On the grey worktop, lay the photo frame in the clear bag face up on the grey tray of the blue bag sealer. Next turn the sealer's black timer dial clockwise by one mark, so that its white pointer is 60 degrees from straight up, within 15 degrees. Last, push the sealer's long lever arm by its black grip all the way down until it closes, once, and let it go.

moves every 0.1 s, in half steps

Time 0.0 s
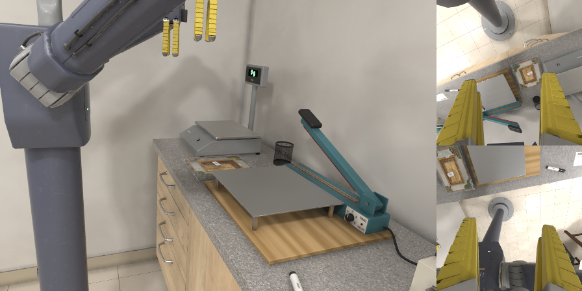C516 R491493454500600500510500400110e493462373 L462505521500600500490500600110e445467603

L500500500500500500460
L501508515495500496460
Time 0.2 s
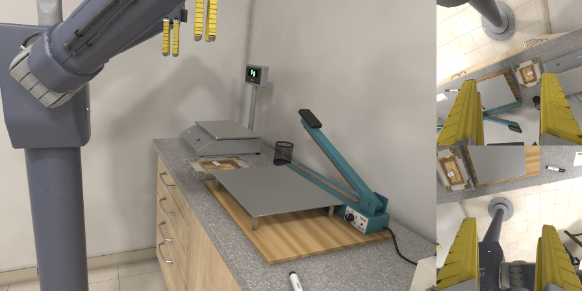C516 R491493454500600500510500400110e493462373 L462505521500600499490501600110e445467603

L502520537488498492460
L502534560479496488500
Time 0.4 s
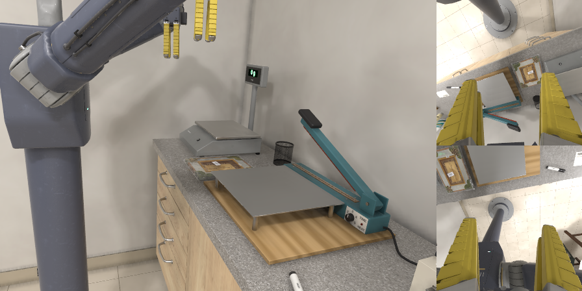C516 R491493454500600500509500400110e493462373 L462508526504600494489506599105e443471608

L503544575472494484460
L504550578469492480460
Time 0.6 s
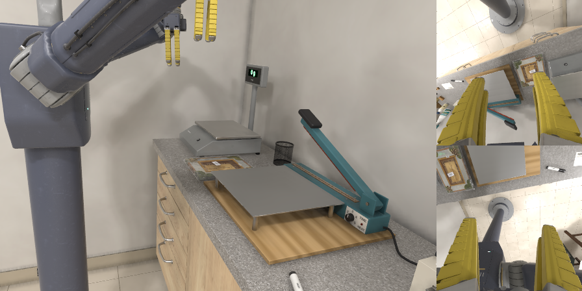C516 R491493454500600500509500400110e493462373 L462513534511598483488518598081e436480619

L503550575469492480460
L505546568468492482468
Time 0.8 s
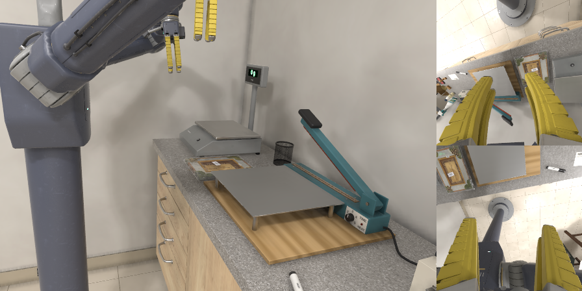C516 R491493454500600500510500400110e493462372 L463518541518594473487530595054e426492630

L509544565467490484500
L507544564467490484500
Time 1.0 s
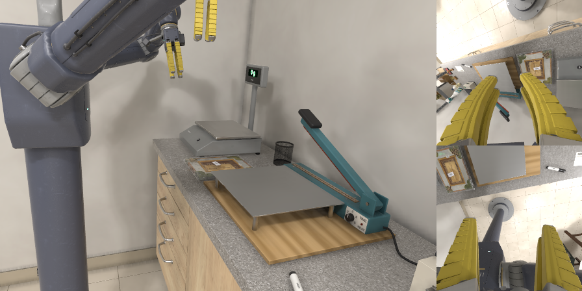C516 R491493454500600500509500400110e493462372 L464522548524589462486542590043e414503638

L508544562468490482500
L506542560468490482500
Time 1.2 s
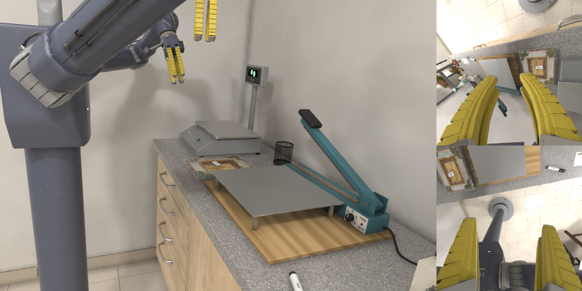C516 R491493454500600500509500400110e493462372 L465527555532582453486553584043e401513643

L503542556468492482500
L501542549469492480500
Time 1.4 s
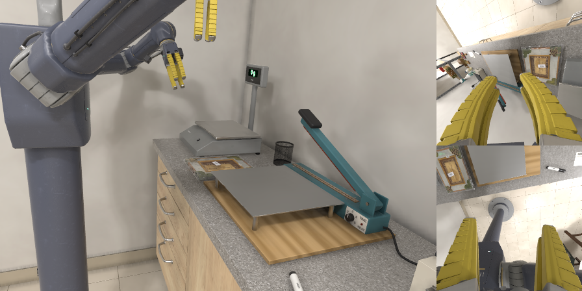C516 R491493454500600500509500400110e493462372 L465531560538574445487563576043e388520646

L500540542469490480500
L502538537469488480500
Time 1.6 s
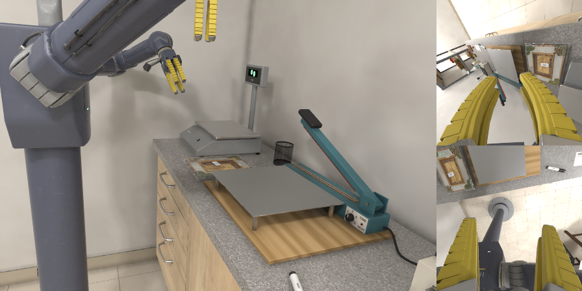C516 R491493454500600500509500400110e493462372 L465536565545565438489572568043e374525647

L504534529469488480500
L508532524471484479500
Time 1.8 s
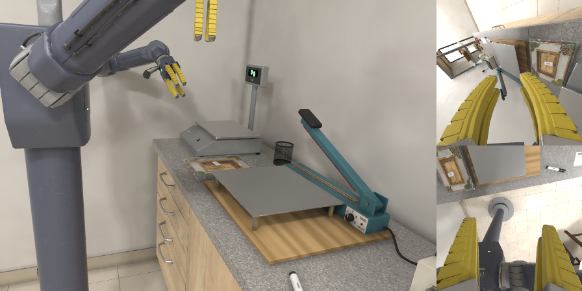C516 R491493454500600500509500400110e493462372 L465539567552554434492580559043e363526646

L514534520473482480500
L521534518474478482500
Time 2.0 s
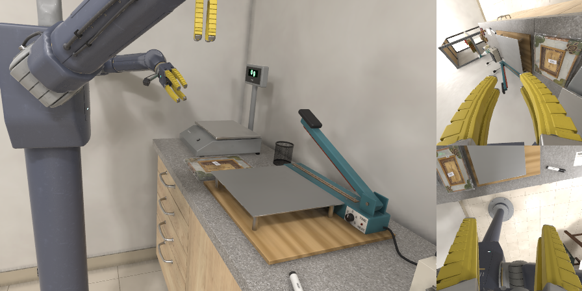C516 R491493454500600500509500400110e493462373 L467543569560544433494586551043e355526646

L526536518474476482500
L529540515476474485500
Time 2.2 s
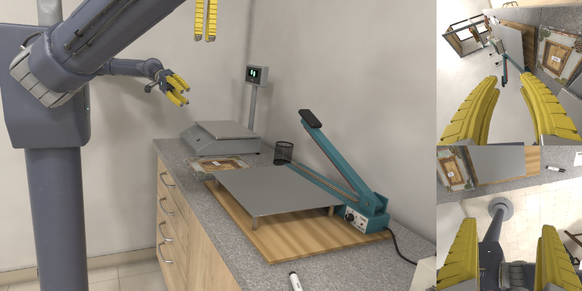C516 R491493454500600500509500400110e493462373 L470547571568534435495590542043e351526645

L532544511476474485500
L531538509479476486500
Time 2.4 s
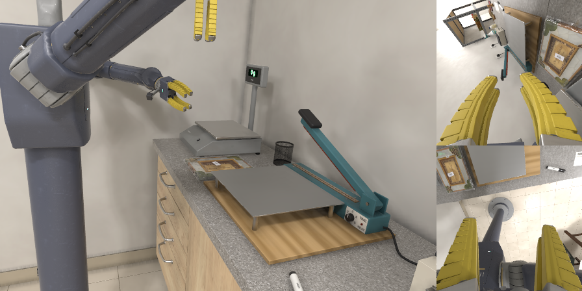C516 R491493454500600500509500400110e493462373 L473551572575525439496594534043e351528645

L521528506486482491500
L516520504492488493500
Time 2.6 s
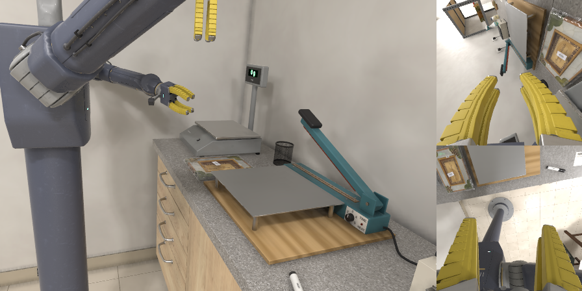C516 R491493454500600500509500400110e493462373 L475554572579520442497596529043e351531645

L515518501491490495500e512506502
L515518499491490495500e518494504
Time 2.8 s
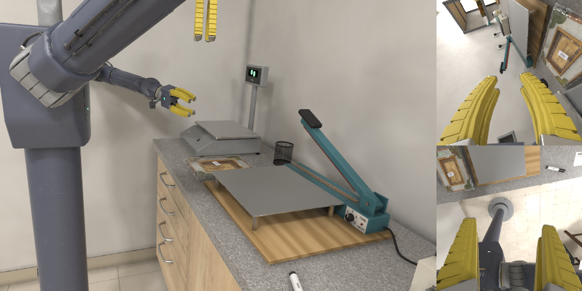C516 R491493454500600500509500400110e493462373 L477556572581517444498597526043e353532645

L518518498487488493500e528490506
L529530497484480492500
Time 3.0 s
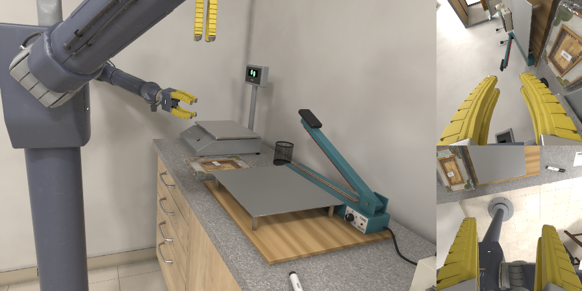C516 R491493454500600500509500400110e493462373 L479558572584512448500598521043e356531645

L536540496480474491500
L541546491480470491500
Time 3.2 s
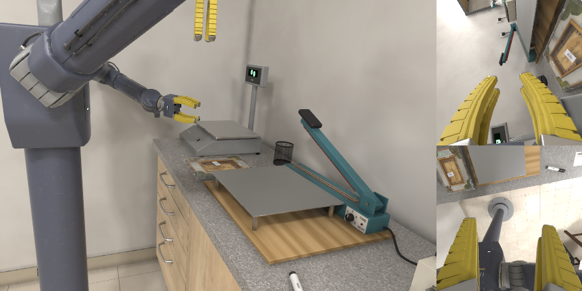C516 R491493454500600500509500400110e493462373 L483562571589505456501599514043e361534645

L543544488479468493500
L545542486482466498500
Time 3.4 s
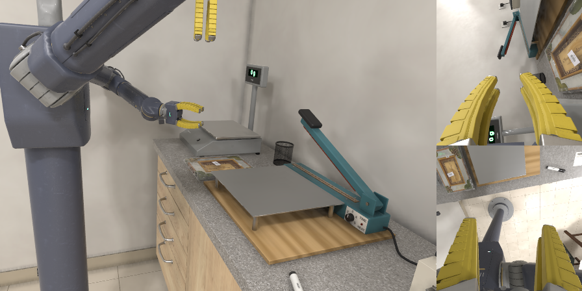C516 R491493454500600500509500400110e493462373 L488567570594500466502600507043e367541644

L545546486486464503500
L545548486491464507500
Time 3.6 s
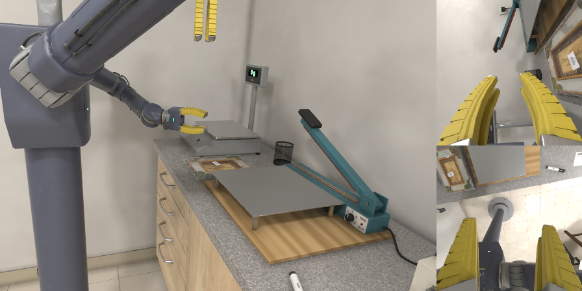C516 R491493454500600500509500400110e493462373 L493571569598500478500600502043e375548643

L544550484493464513500
L543550481495464515500
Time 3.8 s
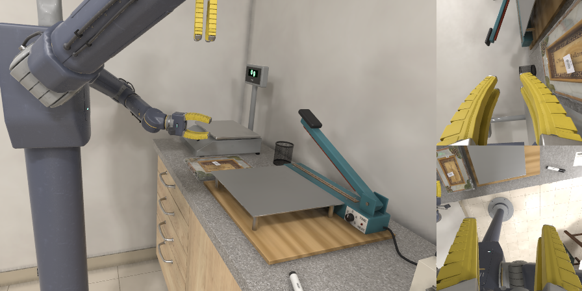C516 R491493454500600500509500400110e493462373 L497577567599505490495600500043e383555640

L541550481496464516500
L539546480498464516500
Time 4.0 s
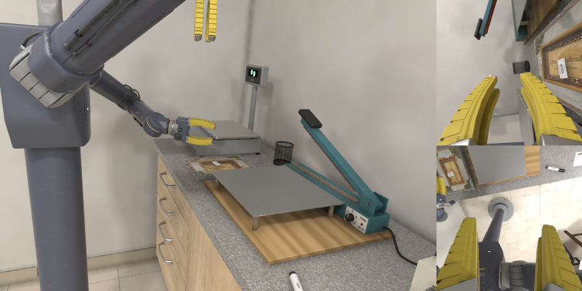C516 R491493454500600500509500400110e493462373 L501582565599510503490599498043e391563635

L535542479498464518500
L529536478498464518500
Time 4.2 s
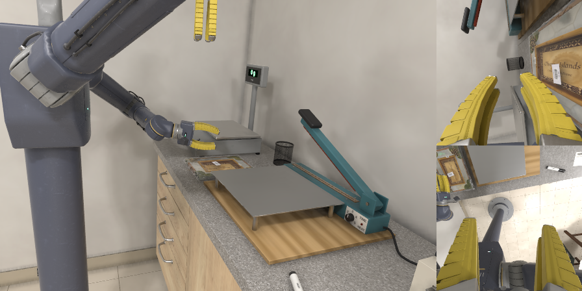C516 R491493454500600500509500400110e493462373 L505586563597517515484599496043e399570629

L522532480498464516500
L517528483499466515500e564560429
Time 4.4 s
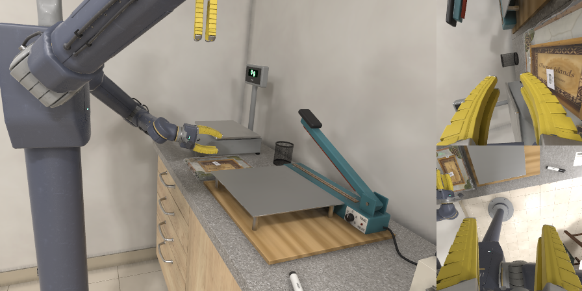C516 R491493454500600500509500400110e493462373 L507589561594522527479598493043e406578621

L512520485498474512500e553538447
L505508491e530518470
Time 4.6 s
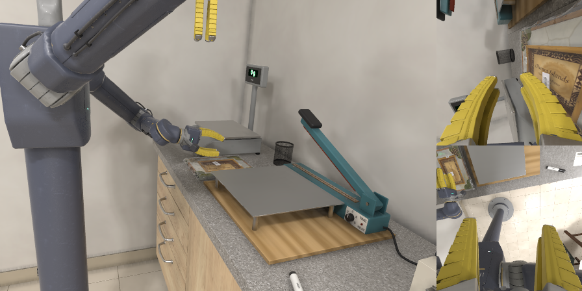C516 R491493454500600500509500400110e493462373 L508591559591526534476597491043e412582616

L501504498499494502500e508508488
Le501502498
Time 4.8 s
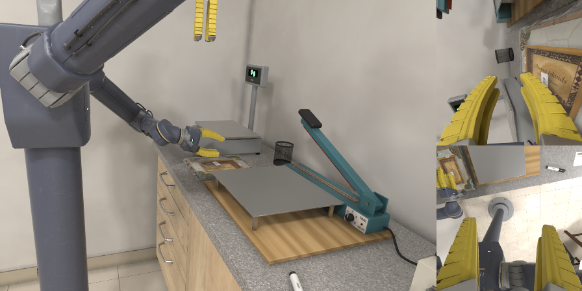C516 R491493454500600500510500400110e493462373 L508591560590526535476597491043e413583614

hold
L500506500
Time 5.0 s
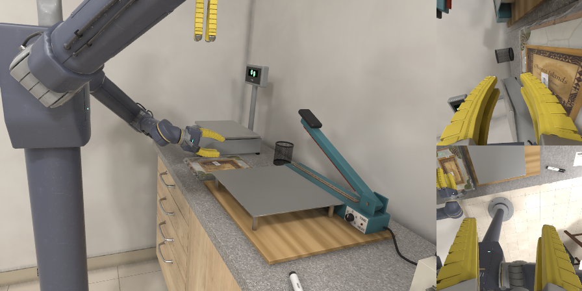C516 R491493454500600500509500400110e493462373 L508591560590526535476597491043e413583614

L500528500
L500546500
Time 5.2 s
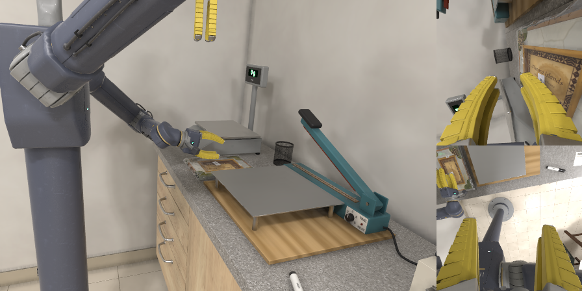C516 R491493454500600500509500400110e493462373 L508595560590526535476597491043e413584614

L500548500
L498540499
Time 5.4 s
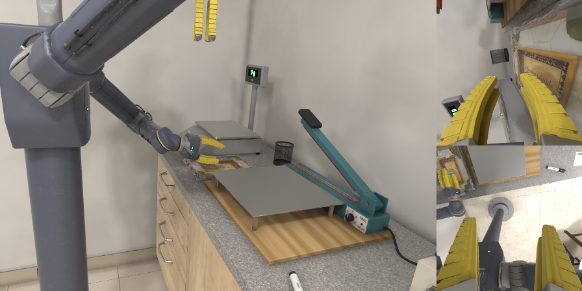C516 R491493454500600500509500400110e493462373 L508600560590526535476597491043e411585613

L500530500
L496522499
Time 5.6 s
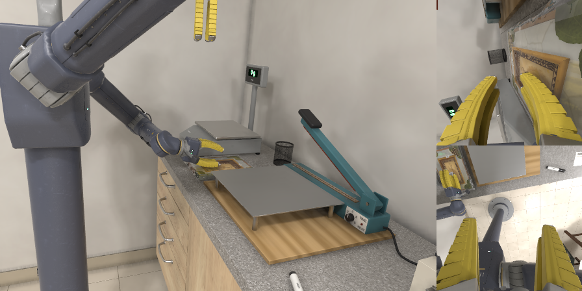C516 R491493454500600500509500400110e493462373 L508602560590525535476597491042e411586613

L492512497
L478512490
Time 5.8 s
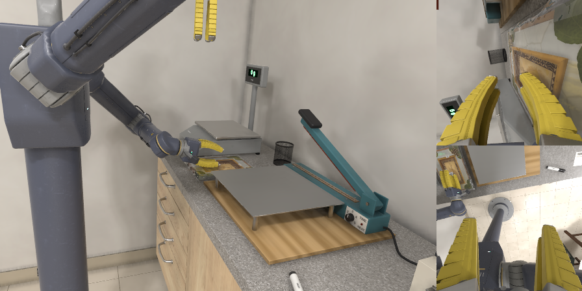C516 R491493454500600500509500400110e493462373 L507602559590525535477597491042e410586613

L455512482
L437512475
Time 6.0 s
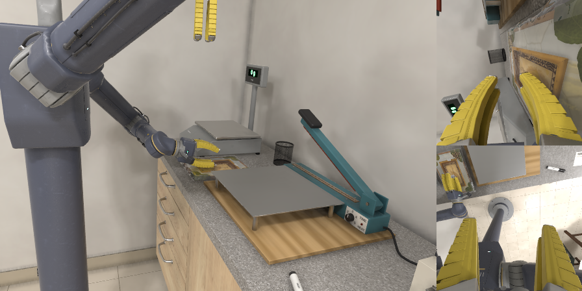C516 R491493454500600500510500400110e493462373 L502602557590525535477597491042e408588612

L425512471
L420512469
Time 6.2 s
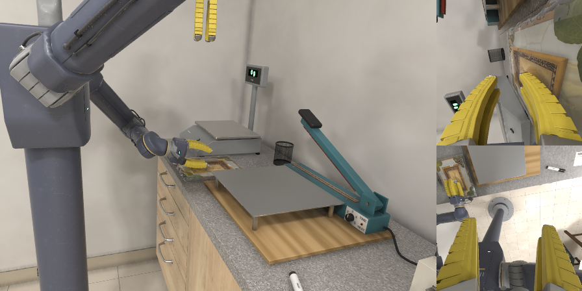C516 R491493454500600500509500400110e493462373 L494602554590525535477597491041e404591611

L417512466
L417512466
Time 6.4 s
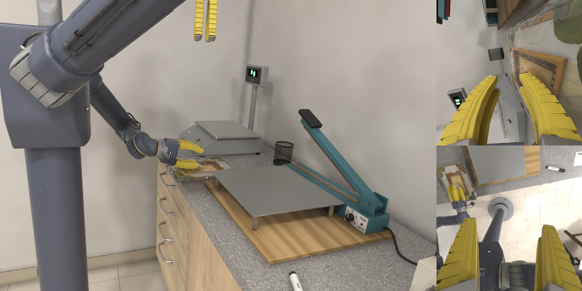C516 R491493454500600500509500400110e493462373 L486602551590525535477597491041e400594610

L424512469
L433512474
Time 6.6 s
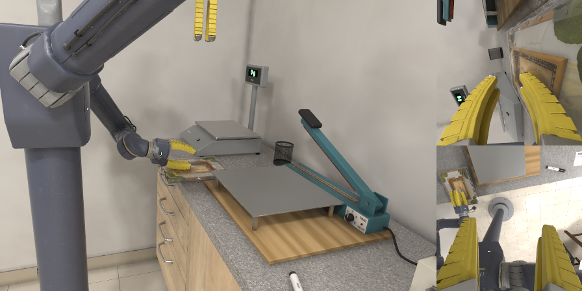C516 R491493454500600500509500400110e493462373 L479602548590525535477597491041e395598607

L442512477
L450506478
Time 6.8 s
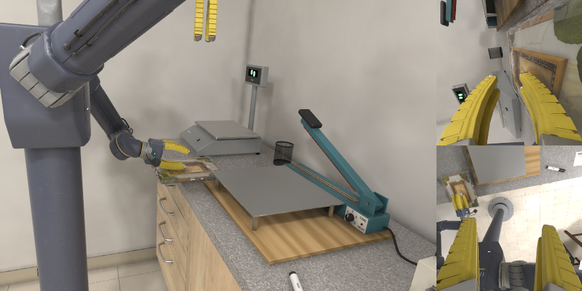C516 R491493454500600500509500400110e493462373 L473602546590525535477597491041e392600606

L460494481
L455486482501500498500
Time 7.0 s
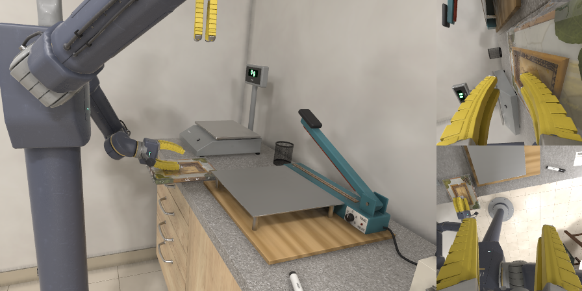C516 R491493454500600500509500400110e493462373 L469602544590526535476597491043e389602604

L438486478503500492500
L418494468505500487500
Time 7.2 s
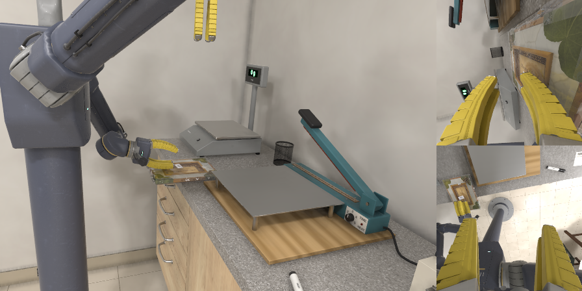C516 R491493454500600500509500400110e493462373 L462600541591522535479597492043e386604602

L407498464506500483500e453522477
L405502464506500483500
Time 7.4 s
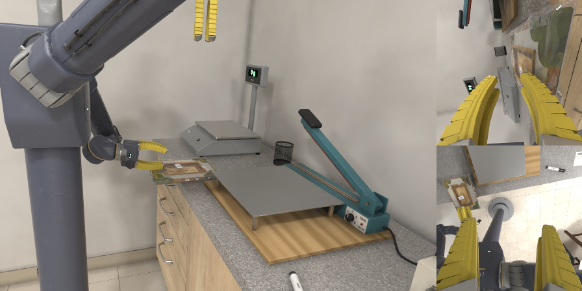C516 R491493454500600500509500400110e493462373 L452600537592516535485599494043e381607600

L407506464507500481500
L420522469507500481500
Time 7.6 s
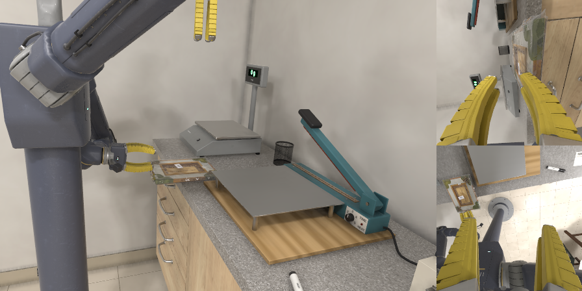C516 R491493454500600500509500400110e493462373 L442601534593509535491600496043e375609598

L450552480507500486500
L489570496506498489500
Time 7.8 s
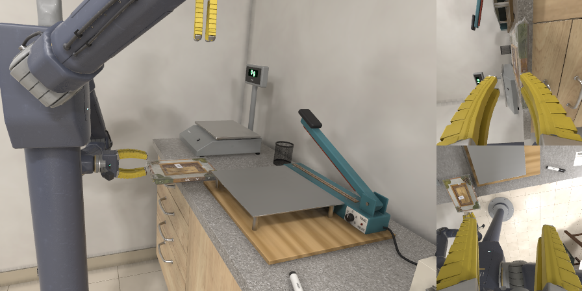C516 R491493454500600500509500400110e493462373 L438608532593504536496600499043e371609596

L526562509503498491500
L552542521502500494500e533490514
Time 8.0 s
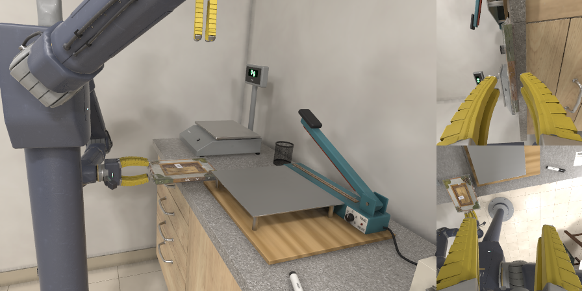C516 R491493454500600500509500400110e493462373 L442614533593500536500600500043e371609597

L571520527
L577506529
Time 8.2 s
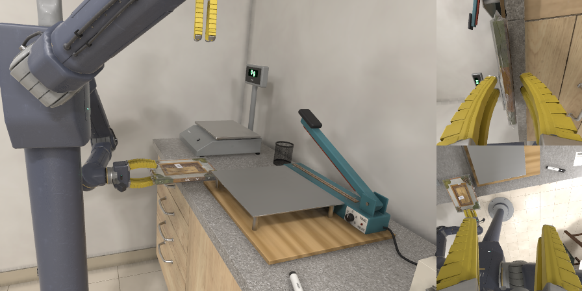C516 R491493454500600500509500400110e493462373 L450615537593499536501600500043e376608599

L571500527
L560500523
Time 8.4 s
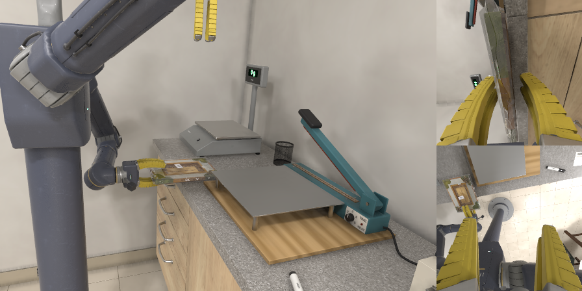C516 R491493454500600500509500400110e493462373 L457615539593500536500600500043e380606601

L546498519
L530498511
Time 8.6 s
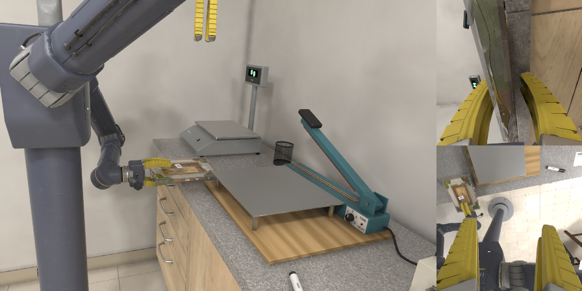C516 R491493454500600500509500400110e493462373 L461615541593500536500600500043e383605602

L513500505
hold
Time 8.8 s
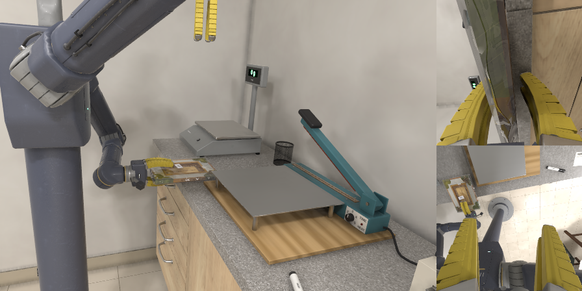C516 R491493454500600500509500400110e493462373 L462615541593500536500600500043e384604603

hold
L500500500
L500500500500500500460
L500500500500500500460
L500500500500500500460
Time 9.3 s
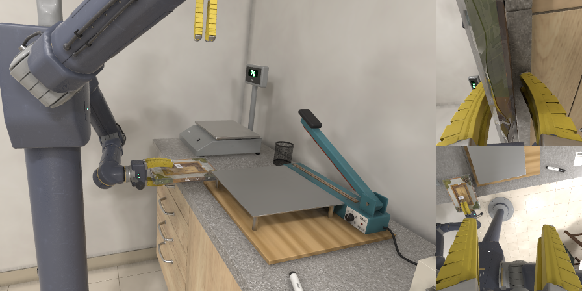C516 R491493454500600500509500400110e493462373 L462615541593500536500600500043e384604603

hold
hold
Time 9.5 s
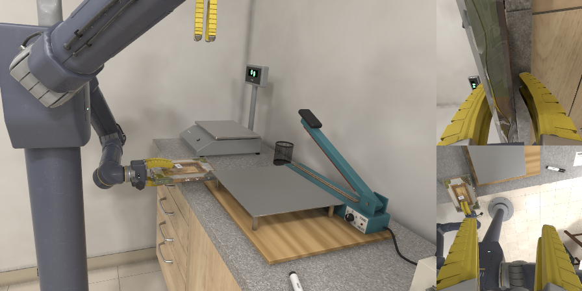C516 R491493454500600500509500400110e493462373 L462615541593500536500600500032e384604603

L500500500500500500462
hold
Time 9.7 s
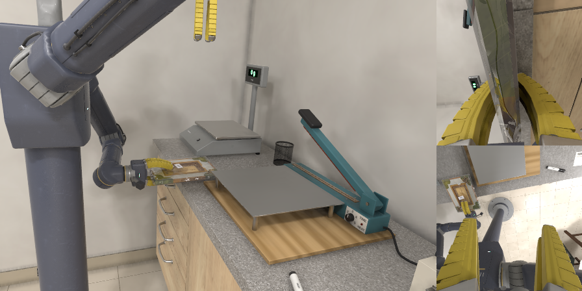C516 R491493454500600500509500400110e493462373 L462615541593500536500600500019e384604603

hold
hold
